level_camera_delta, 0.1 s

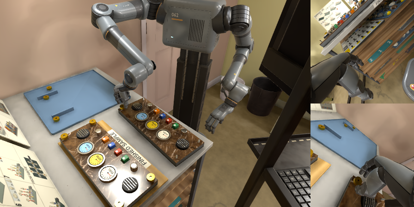R -148 588 786, 1 100 0, -61 1 79, 35, tips 17 21 123, 26 72 125, 6 72 125, -13 40 66. L 333 751 816, 0 100 0, 83 0 56, 80, tips 17 2 123, 28 -94 124, 6 -95 125, -17 -96 121. Base. Camera 1533, 1 60 80, 100 -1 0

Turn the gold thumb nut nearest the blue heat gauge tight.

R500500500500500500501t500500500i500500500m500500500r500500499 L500500500500500500501t500500500m500501500r500500500
